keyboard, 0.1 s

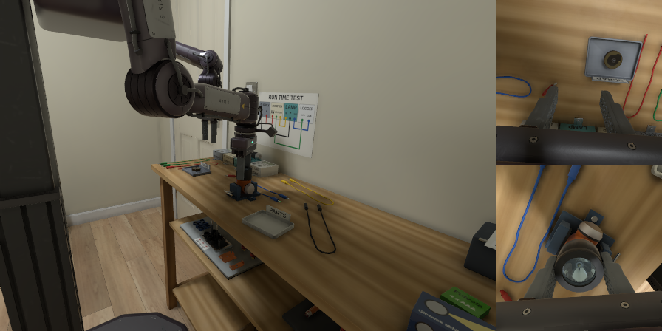R -4 241 770, 0 100 1, -31 1 -95, 51. L -147 164 963, 0 100 0, -63 0 78, 52. Base. Camera 1117, 1 27 96, 100 -4 0

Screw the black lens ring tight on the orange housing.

R> e11 x14
